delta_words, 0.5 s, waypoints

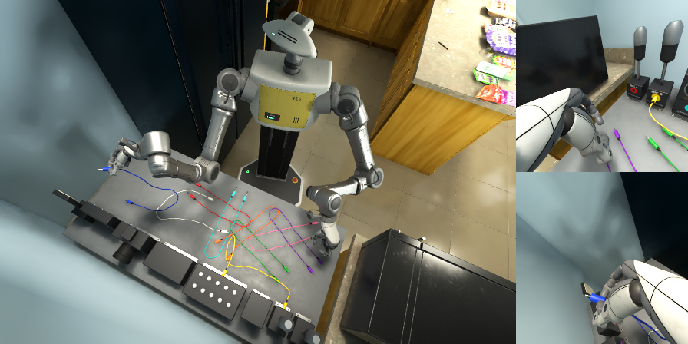R -489 789 418, -64 49 -59, -50 32 81, 0, tips 18 42 121, 19 64 122, 7 49 68, -11 46 60. L 292 1063 217, -31 93 -21, -56 0 83, 10, tips 17 -32 122, 18 -70 124, 7 -47 80, -11 -43 71. Base. Camera 1229, 3 88 47, 100 -4 0

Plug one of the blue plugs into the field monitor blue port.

R right 29 up 190 away 16 tipnear 16 ccw 5 tipleft 15t504534479i509463472m500500500r500499500 L near 1 close 1t500499500i500500500m500500500r499500499 B500500500
